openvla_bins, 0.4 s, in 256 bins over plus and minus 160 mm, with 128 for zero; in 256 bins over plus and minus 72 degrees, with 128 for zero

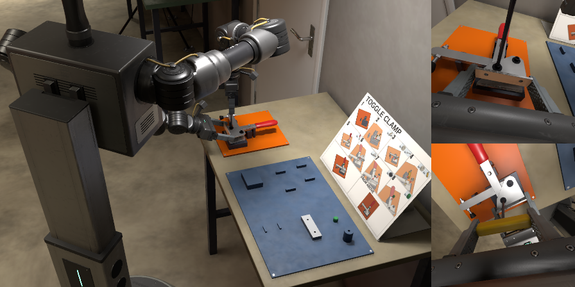R 58 -146 1884, 2 78 62, 3 62 -78, 79. L 45 -48 1940, 89 15 43, 27 59 -76, 85. Camera 2086, -2 -79 -62

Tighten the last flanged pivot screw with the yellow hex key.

128 128 128 130 192 179 139 128 128 128 128 128 128 185
